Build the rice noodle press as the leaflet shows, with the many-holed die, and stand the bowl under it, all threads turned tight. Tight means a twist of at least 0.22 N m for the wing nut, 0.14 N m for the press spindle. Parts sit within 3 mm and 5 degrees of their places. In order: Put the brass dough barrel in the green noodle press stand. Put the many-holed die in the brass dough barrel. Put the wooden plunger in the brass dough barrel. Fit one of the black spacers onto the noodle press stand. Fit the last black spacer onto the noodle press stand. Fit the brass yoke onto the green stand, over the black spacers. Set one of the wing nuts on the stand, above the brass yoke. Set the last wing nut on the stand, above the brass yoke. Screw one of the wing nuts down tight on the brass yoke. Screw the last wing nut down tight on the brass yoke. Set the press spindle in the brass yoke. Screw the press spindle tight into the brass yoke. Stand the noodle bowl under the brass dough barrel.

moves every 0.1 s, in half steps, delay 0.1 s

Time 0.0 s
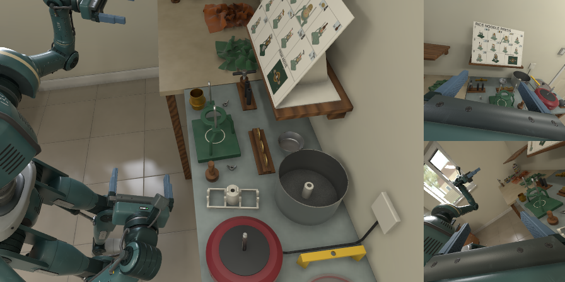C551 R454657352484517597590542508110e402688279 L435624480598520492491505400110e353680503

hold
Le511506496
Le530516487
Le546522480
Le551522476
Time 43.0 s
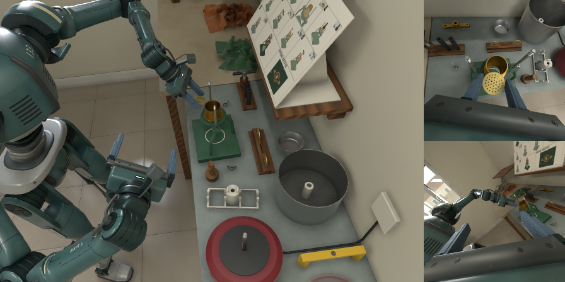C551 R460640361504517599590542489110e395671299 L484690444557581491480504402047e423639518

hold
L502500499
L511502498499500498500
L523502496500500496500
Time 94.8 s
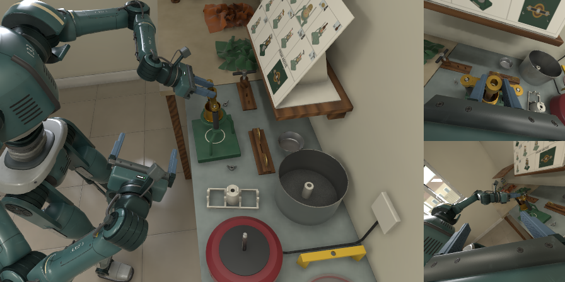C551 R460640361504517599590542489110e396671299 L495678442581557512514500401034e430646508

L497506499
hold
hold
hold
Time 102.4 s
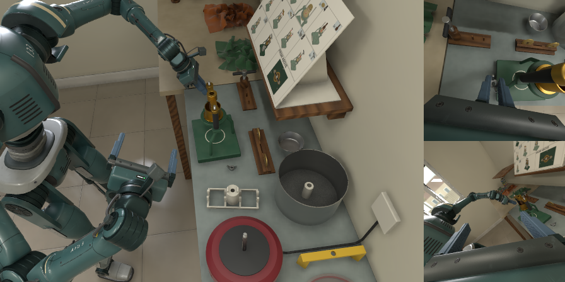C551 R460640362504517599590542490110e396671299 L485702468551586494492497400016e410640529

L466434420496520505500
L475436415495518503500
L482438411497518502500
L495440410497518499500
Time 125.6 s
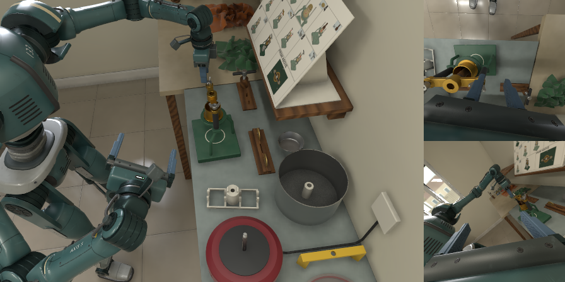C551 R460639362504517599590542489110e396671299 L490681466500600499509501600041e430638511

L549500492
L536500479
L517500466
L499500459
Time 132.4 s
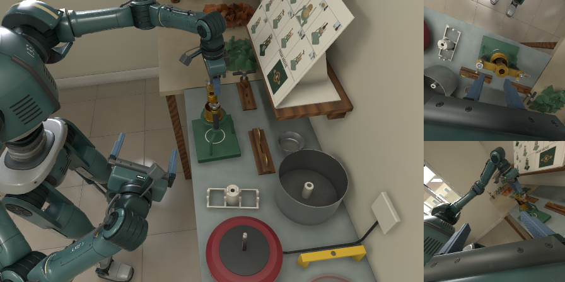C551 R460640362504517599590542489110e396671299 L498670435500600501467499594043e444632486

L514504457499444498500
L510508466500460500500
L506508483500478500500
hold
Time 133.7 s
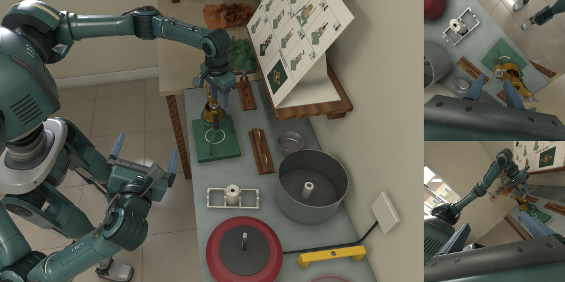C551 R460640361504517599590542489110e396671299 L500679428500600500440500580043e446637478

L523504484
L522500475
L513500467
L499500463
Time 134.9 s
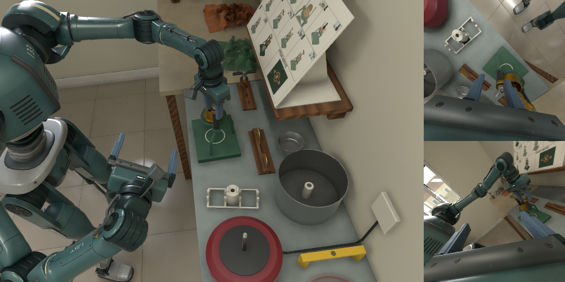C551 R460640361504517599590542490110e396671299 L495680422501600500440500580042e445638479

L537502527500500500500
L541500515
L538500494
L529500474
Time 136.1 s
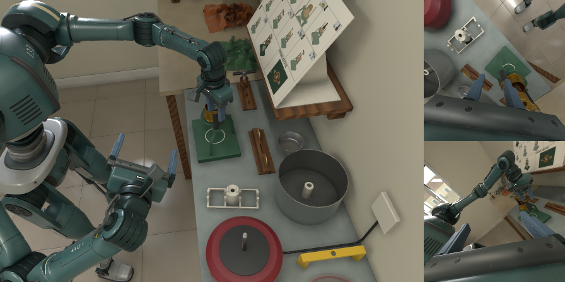C551 R461640361504517599590542489110e396671299 L496680419501600499440501580042e446638476

L498502532
L504502519
hold
L501500502
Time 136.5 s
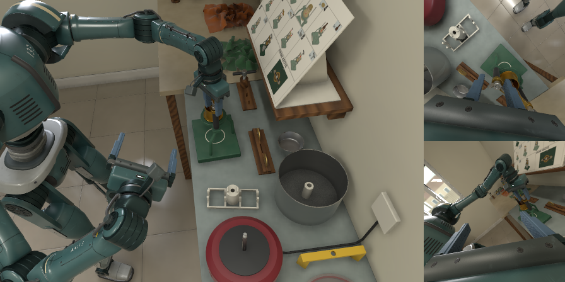C551 R460640362504517599590542489110e396671299 L495680424500600499440501580042e445639479

L504500502
L514500512
L527500519e504486495
L537500515
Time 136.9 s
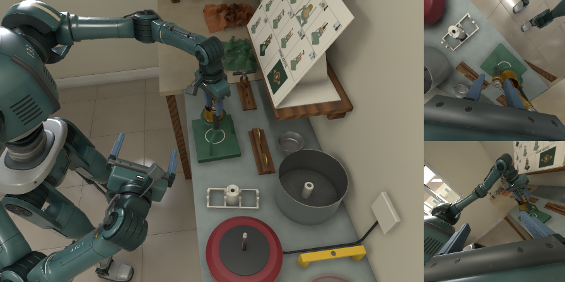C551 R460640361504517599590542490110e396671299 L497680425500600500440500580042e445638479

L540500502
L533500481
L523500465
L504500460
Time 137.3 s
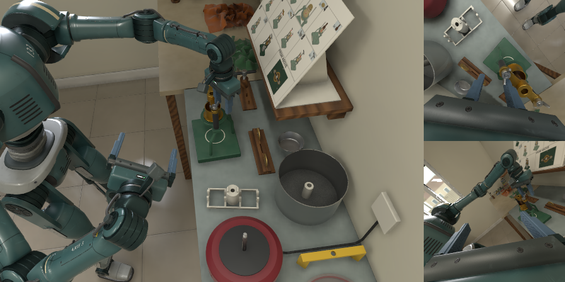C551 R460640362504517599590542489110e396671299 L504680425500600500440500580043e447635471

L484500461
L464500468
L455500476
L460500503
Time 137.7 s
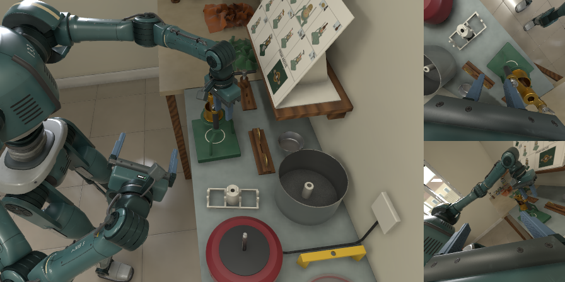C551 R460640361504517599590542490110e396671299 L500680418501600500440500580042e447637471

L466502525
L485500537
L502500543
L525500541
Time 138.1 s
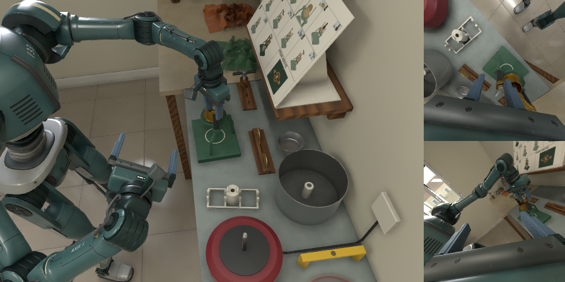C551 R460640361504517599590542490110e396671299 L495680422501600499440501580042e445639479

L535502531
L538500510
L537500487
L528500469
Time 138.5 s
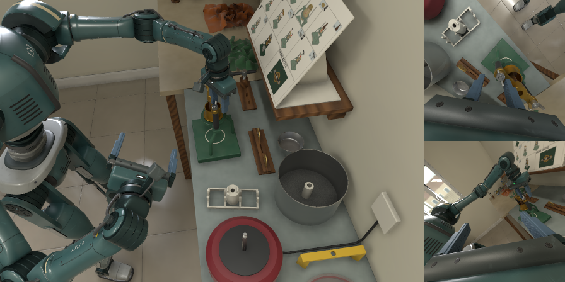C551 R460640362504517599590542489110e396671300 L502681426500600500440500580043e446637475

L514500461
L494500459e503494477
L474500464e501502497
L460500475e498510515
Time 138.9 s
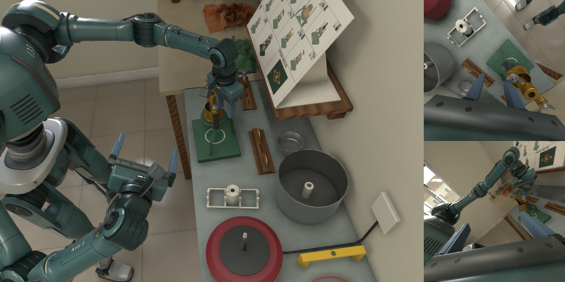C551 R461640362504517599590542489110e396671299 L503681420500600500440500580043e447636470

L458500492e496512528
L464502514e495510538
L471502534
L491500540
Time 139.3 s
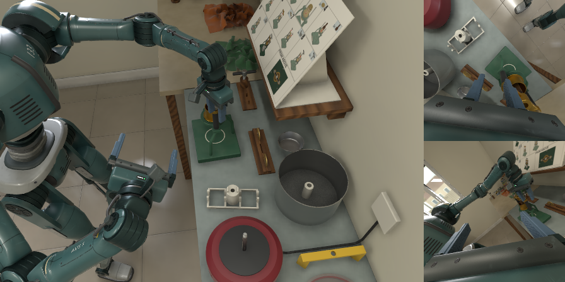C551 R461640361504517599590542489110e396671299 L496681419501600499440501580042e446638477

L513500541
L523502531
L521502523
L502502511
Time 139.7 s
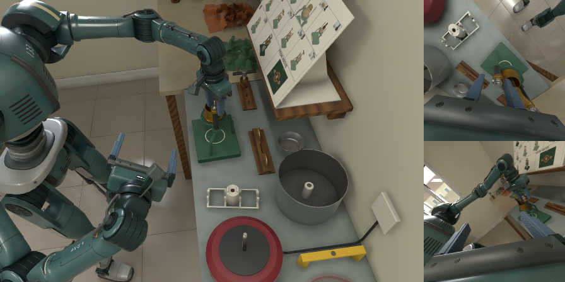C551 R460640361504517599590542489110e396671299 L498681426500600499440501580043e445638479

L484502505
L482502501
hold
hold
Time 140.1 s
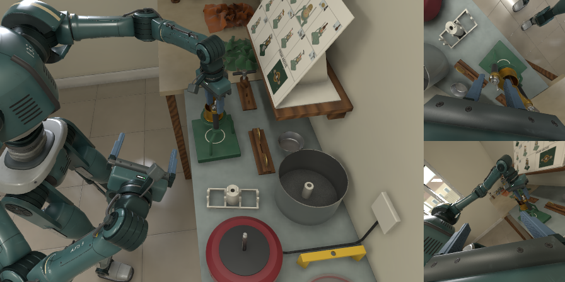C551 R460640362504517599590542490110e396671299 L496681427501600500440501580043e444639482

hold
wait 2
L502500499
hold
L502500499
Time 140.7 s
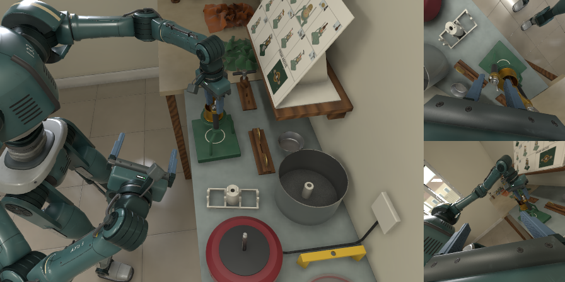C551 R460640361504517599590542489110e396671299 L496681427500600500440501580043e445639481

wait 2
L500500500500500500460
L500500500500500500460
L500500500500500500460
L500500500500500500467
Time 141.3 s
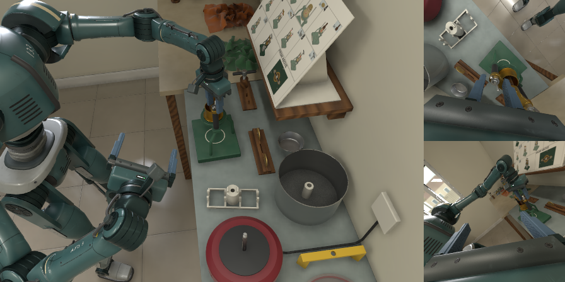C551 R460640361504517599590542489110e396671299 L496681427501600500440501580028e445639481

hold
hold
hold
hold
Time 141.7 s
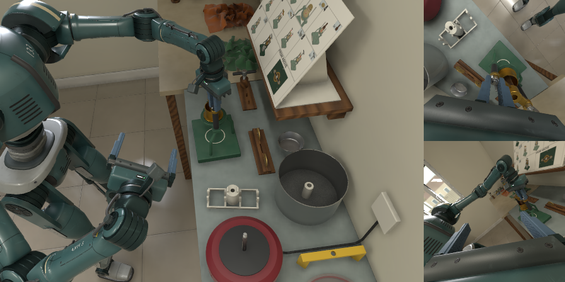C551 R460640362504517599590542489110e396671299 L496681427500600500440500580016e445639481

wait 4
L501500497500522500500
L501500497500558500500
L501500497500588500500
L501500497500598500500
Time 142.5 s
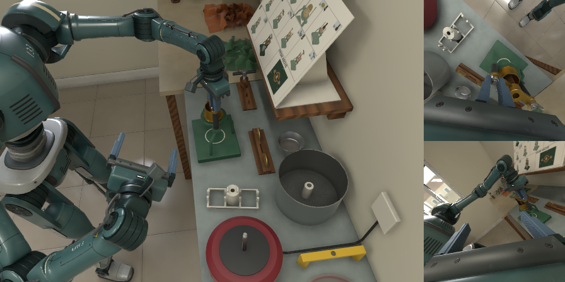C551 R460640362504517599590542489110e396671299 L496681427500600500462500593016e445638481

L499498498500600500500e500488504
L500498500500600500500
L500498500498594501500
L500498500498582501500
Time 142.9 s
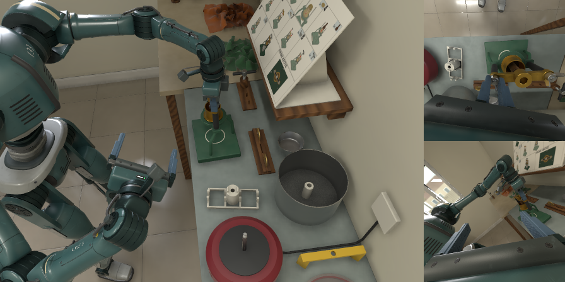C551 R460640361504517599590542489110e396671299 L496682427500600500532500595016e445637482

L500498500500570500500
L500498500500556500500
L500498500500538500500
L500498500500520500500
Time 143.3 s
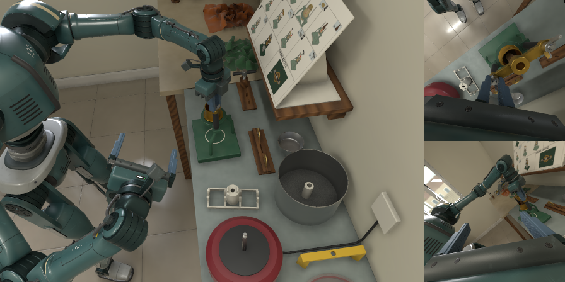C551 R460640361504517599590542489110e396671299 L496682427500600499570501572016e445637482

hold
hold
L500498500500504500526
hold
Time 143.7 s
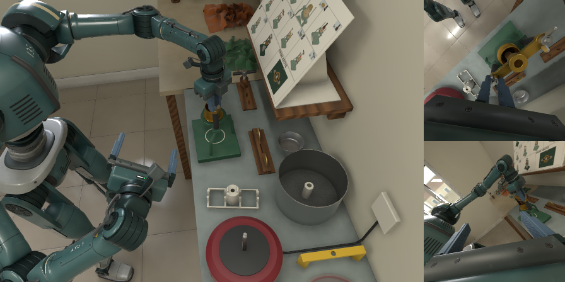C551 R460640361504517599590542489110e396671299 L496681427500600499573501568017e445636482

L500500500
hold
hold
hold
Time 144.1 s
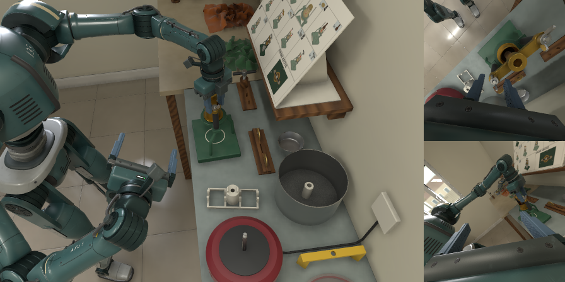C551 R460640361504517599590542489110e396671299 L496681427500600499574501567042e445636482

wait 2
L500498500
L500482500
L500466500e503476501
L500460500
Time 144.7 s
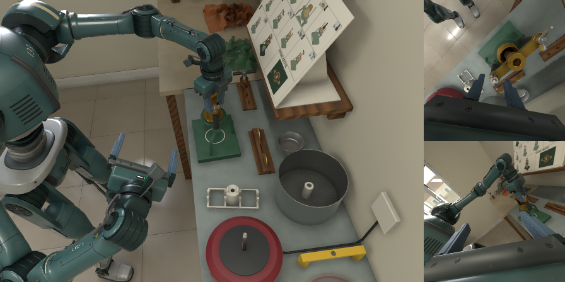C551 R460640362504517599590542489110e396671299 L496678427500600499574501567042e445634482

L500466500
L500480500
hold
hold
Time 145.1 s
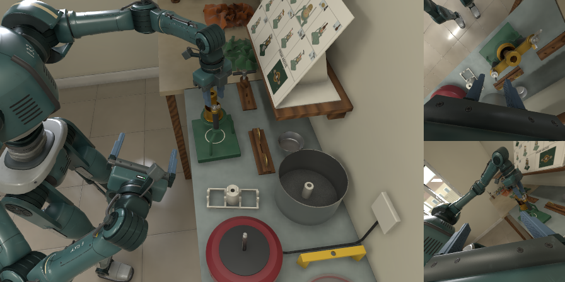C551 R460640361504517599590542489110e396671299 L496673427500600500574501567042e445632482

hold
L500500500
L502498503500502500500
L516492523503514501500
L531486549506530499500
L543492577511544496500
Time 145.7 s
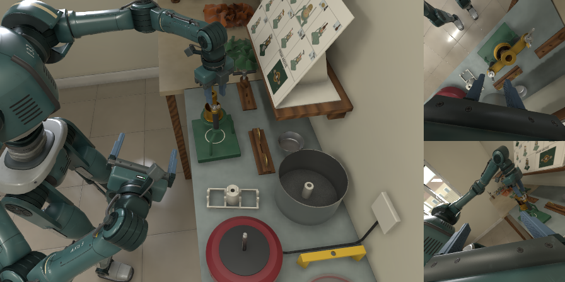C551 R460640361504517599590542489110e396671299 L499672432500600502581499559042e445630482

L551504598514554492500
L550520608518562487500
L544534609522568482500
L536546607525572480500e472512570
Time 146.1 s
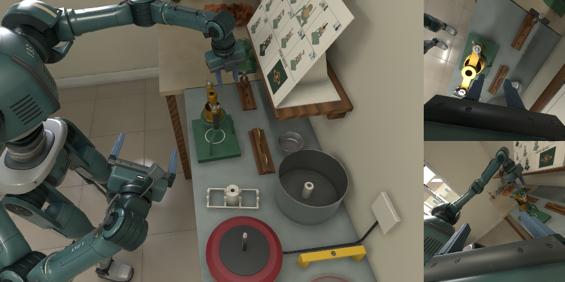C551 R460640361504517599590542489110e396671299 L509675453511599512597486519042e443630491

L527552605530574480500e463510578
L519558603534572480500
L513562600537570480500
L509562597537568480500
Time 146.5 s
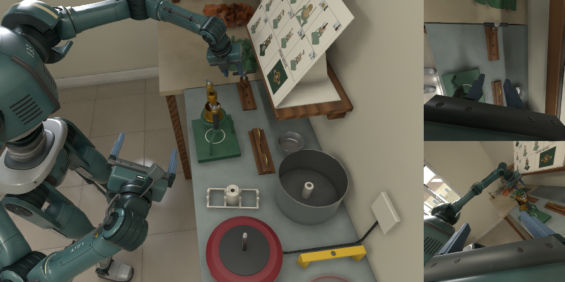C551 R460640361504517599590542489110e396671299 L514687474535591523590475464042e434633507

L503564596540566481500
L502564597541562483500
L501564595541558483500
L504560593541554483500
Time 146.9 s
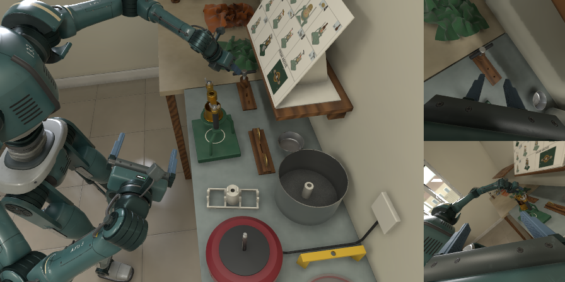C551 R460640361504517599590542489110e396671299 L515700494557578526560482422042e422638520

L506558587540552485500
L512548572532544488500
L514538550524534490500
L510520524515520494500
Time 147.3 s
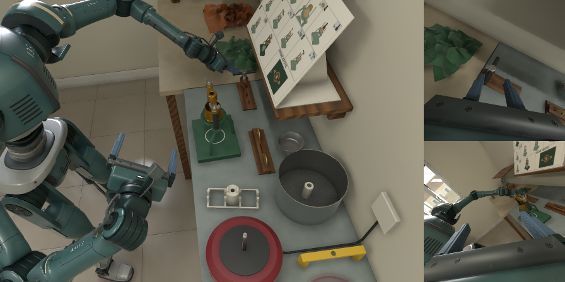C551 R460640362504517599590542489110e396671299 L517711509572566522531498405042e416641525

hold
L503498501
hold
hold
L513510502
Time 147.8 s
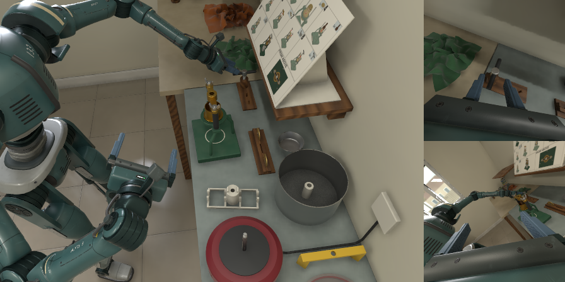C551 R460640361504517599590542489110e396671299 L518712511573564522528501404042e416641525

L525522504
L531528505
L530526508
L527524510
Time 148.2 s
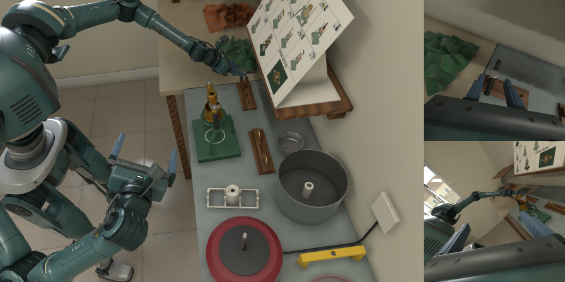C551 R460640361504517599590542489110e396671299 L524717511573564522528500404042e420644520

L524522509
L520518507
L515514502
L507508503
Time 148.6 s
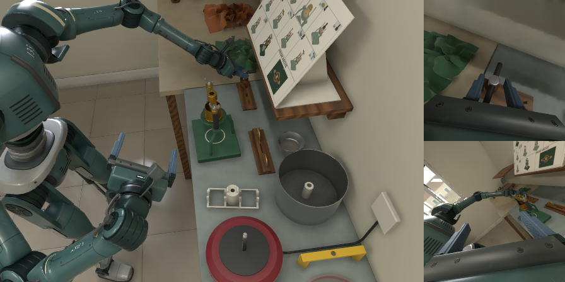C551 R460640361504517599590542489110e396671299 L528721513573564522528500404042e424647515

Le505494497
hold
L502498499
hold
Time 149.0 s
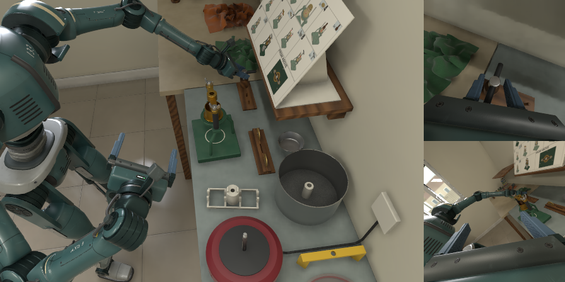C551 R460640361504517599590542489110e396671299 L528721513573564522528500404042e425646515

L500500500497500499460
L500500500497500499460
L500500500500500500461
hold
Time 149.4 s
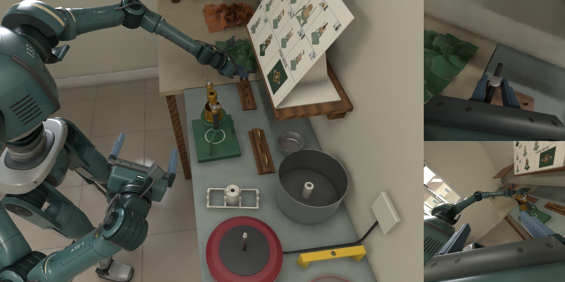C551 R460640362504517599590542489110e396671299 L528721513574564521528499404022e425646515

hold
hold
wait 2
L500478500
L500454500
